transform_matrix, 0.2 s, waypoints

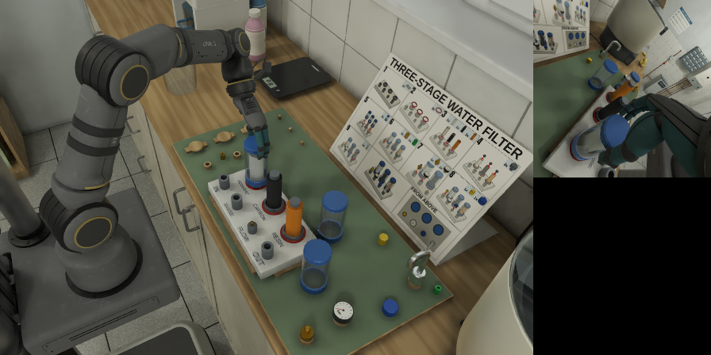R 447 88 170, -1 1 -100, -9 -100 -1, 64, tips 12 1 105, 18 78 106, 3 78 105. Base. Camera 133 -571 822, 31 61 -72, 89 -46 -1
matrix: 0.996 -0.093 -0.012 0.447 -0.093 -0.996 0.006 0.088 -0.012 -0.005 -1.000 0.170; gripper: 0.064; thumb: 0.012 0.001 0.105; index: 0.018 0.078 0.106; middle: 0.003 0.078 0.105
base: 0.000 0.000 0.000

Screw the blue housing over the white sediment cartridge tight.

matrix: 0.873 0.487 -0.004 0.446 0.487 -0.873 -0.004 0.088 -0.006 0.001 -1.000 0.170; thumb: 0.012 0.001 0.104; middle: 0.004 0.078 0.105
